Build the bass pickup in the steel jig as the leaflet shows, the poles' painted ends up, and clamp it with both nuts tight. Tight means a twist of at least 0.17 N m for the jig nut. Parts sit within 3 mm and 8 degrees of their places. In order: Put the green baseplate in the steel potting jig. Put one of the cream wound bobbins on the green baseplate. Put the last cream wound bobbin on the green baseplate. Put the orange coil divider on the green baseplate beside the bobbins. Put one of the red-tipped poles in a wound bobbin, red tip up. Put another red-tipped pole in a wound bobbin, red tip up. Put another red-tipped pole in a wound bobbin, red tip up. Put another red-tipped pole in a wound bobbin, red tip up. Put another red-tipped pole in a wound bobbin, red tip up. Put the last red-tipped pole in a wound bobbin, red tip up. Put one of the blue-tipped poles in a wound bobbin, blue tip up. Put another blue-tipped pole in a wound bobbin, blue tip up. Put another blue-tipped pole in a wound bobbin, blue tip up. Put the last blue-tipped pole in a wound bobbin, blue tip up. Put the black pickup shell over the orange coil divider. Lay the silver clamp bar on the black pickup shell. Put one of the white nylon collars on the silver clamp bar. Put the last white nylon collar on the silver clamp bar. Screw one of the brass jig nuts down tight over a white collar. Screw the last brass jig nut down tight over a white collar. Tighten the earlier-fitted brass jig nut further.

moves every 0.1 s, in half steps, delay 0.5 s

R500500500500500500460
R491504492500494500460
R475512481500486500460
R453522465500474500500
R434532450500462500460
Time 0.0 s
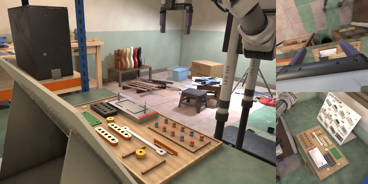C519 R532512462501600501566500425110e547478376

R423538442500454500500
R421538439500452500500
R419538439500452502500
R419538439500452502500
R419538439500452502500
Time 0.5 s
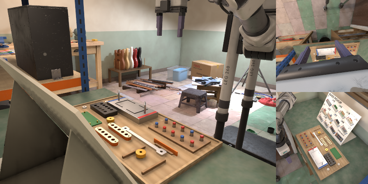C519 R525516457501600501576500435076e549480373

R419538439500452502500
R419538439500452502500
R419538439500452502500
R417538439500452502500
R417540439500452502500
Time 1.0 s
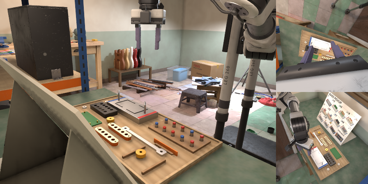C519 R504526441501600501597499474057e554484367

R419542441500454502500
R421546443500454502500
R425552444500456502500
R430562449500460502500
R439572455500466502500
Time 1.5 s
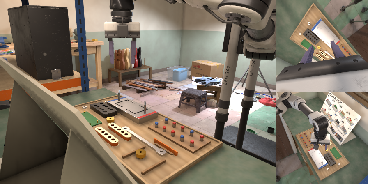C519 R483537424501600501598499518057e553488366

R449582465500472502500
R465580478500480502500
R483566491
R494540499
R500516502
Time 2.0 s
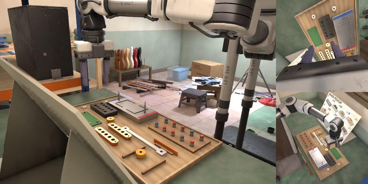C519 R464552410501600500584499554057e546494369

hold
R500500500
hold
R500504500
R502512500500500498500
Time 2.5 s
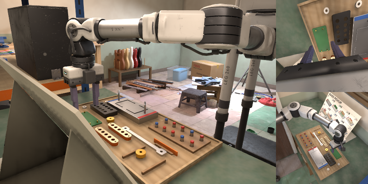C519 R458568405500600500577500564057e542504370

R502522500
R500530500500500498500
R500534502
R500534500
R500528500
R500518500
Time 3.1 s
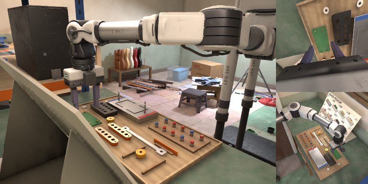C519 R458570406501600500577499563057e542504370

R500508500
R500508500500500500460
R500508500500500500460
R498508500500500498460
hold
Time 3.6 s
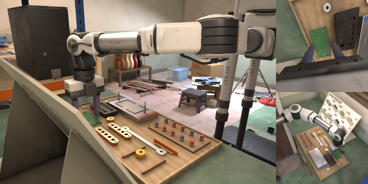C519 R458578406501600500577499563057e541508370

hold
R498508500500500500460
R500508500500500500469
hold
hold
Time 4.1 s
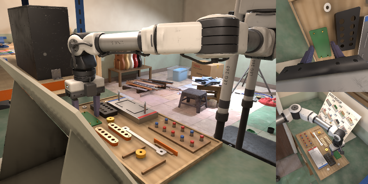C519 R458578406501600499577500564053e541508370

hold
hold
R500508500500500500540
R500508500500500500540
R500508498500500500540
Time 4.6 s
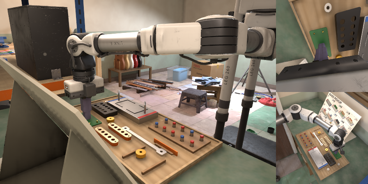C519 R458578406501600500577499564000e541509370

R500508498500500500540
R500508500500500500540
hold
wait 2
R498504498
R498490500
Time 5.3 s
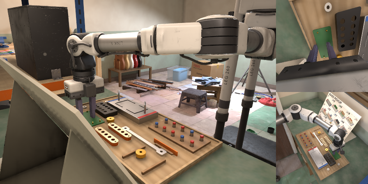C519 R458578405501600500577499564038e541509370

R498476500
R498462500
R502464500
R502480500
hold
hold
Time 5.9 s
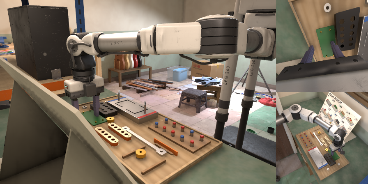C519 R458577406502600500577499564056e541509370

R496494510500500500477
R494488521
R488490543
R484498556
R485506548
R491512529
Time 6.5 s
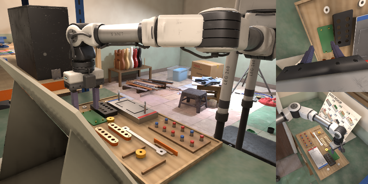C519 R458572406501600500577499564056e542505370

R496510511
R499504504
hold
hold
R500508500
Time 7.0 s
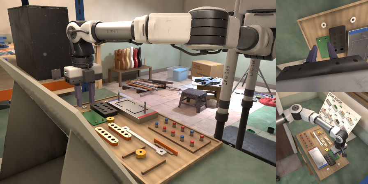C519 R455570416501600500577499564033e536505376

R500516500500502498500
R500524500
R500526500500500500500
R500522500
R500516500
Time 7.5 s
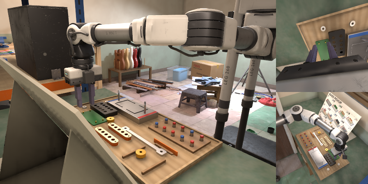C519 R455572418501600500577499564033e536505377

hold
R500504500
R500502500500500500467
hold
hold
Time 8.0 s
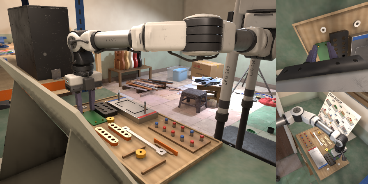C519 R455577417502600500577499563033e535508377

hold
hold
hold
hold
hold
R500486500
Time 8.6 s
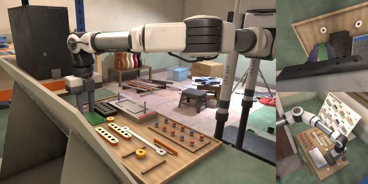C519 R455578418502600500577499563027e535509377

R498474500
R489484492
R482506485
R486518487
R493516495
R498508500
R500504500500500500514
R500502500500500500508
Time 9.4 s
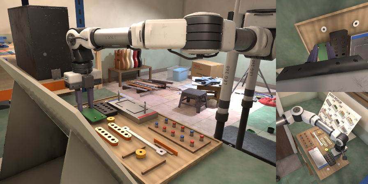C519 R454575417502600500577499563027e535507377

hold
hold
hold
hold
hold
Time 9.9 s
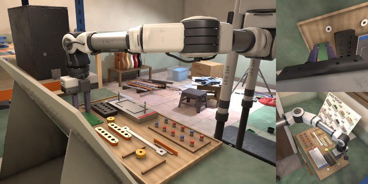C519 R452578415502600500577499563027e534509378

hold
R502484500500500500523
R505470495
R520462477
R534468459
R534484459500498500500
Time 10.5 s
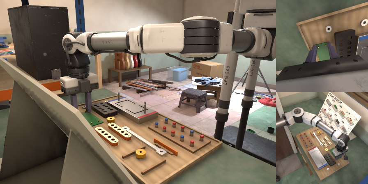C519 R452578415502600500577499563035e534509378

R524500470
R513506484
hold
R500500500
hold
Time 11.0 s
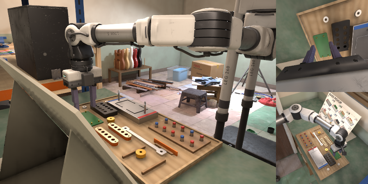C519 R457571410501600500577499563054e538505374

hold
R500508500
R500516500500498500500
R500526500
R498528500
